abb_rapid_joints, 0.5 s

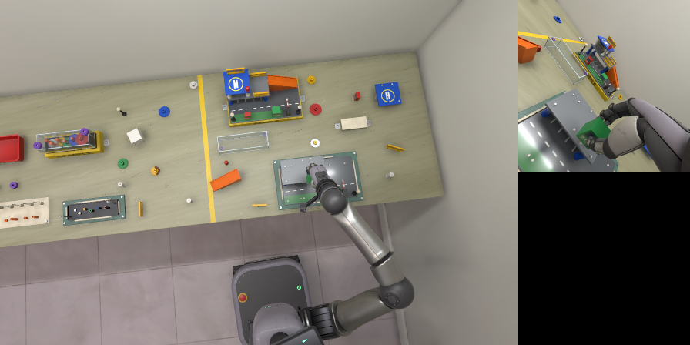R joints 159 42 31 97 115 53 -148, 534 -203 159, 0 1 -100, 100 4 0, 23, tips 14 21 105, 20 57 105, 6 57 105, -8 36 46. Torso joints 550. Base. Camera 396 1 1319, 16 -2 -99, -17 -99 0
MoveAbsJ [159.3,41.8,30.6,97.5,115.2,52.7,-147.6], vmax, fine, tool0;
g_MoveTo 23.5;
Set_thumb [13.9,21.1,104.6];
Set_index [20.4,57.4,105.4];
Set_middle [5.7,56.8,105.3];
Set_ring [-8.3,35.9,46.5];
Set_torso [549.6];
Set_base [0.0,0.0,0.0];

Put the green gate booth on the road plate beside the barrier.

MoveAbsJ [159.4,42.0,30.5,97.5,115.2,52.7,-147.7], vmax, fine, tool0;
g_MoveTo 9.0;
Set_thumb [14.9,33.1,101.6];
Set_index [19.4,52.4,104.3];
Set_middle [5.4,50.4,103.2];
Set_ring [-8.3,35.9,46.4];
Set_base [-8.9,-8.8,-1.2];
